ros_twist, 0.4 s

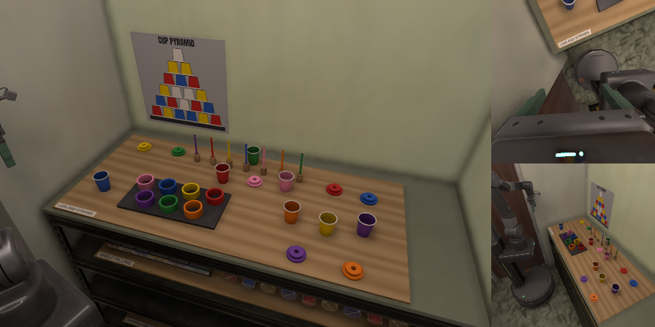R 231 281 303, 0 0 -100, 0 -100 0, 110. Base. Camera 9 -699 826, 65 47 -60, 58 -82 -1

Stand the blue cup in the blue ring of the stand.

twist: {linear: {x: 0.038, y: -0.022, z: -0.024}, angular: {x: 0.00, y: 0.00, z: 0.04}}
gripper: {position: 0.072}
cmd_vel: {linear: {x: 0.000, y: 0.000}, angular: {z: 0.000}}
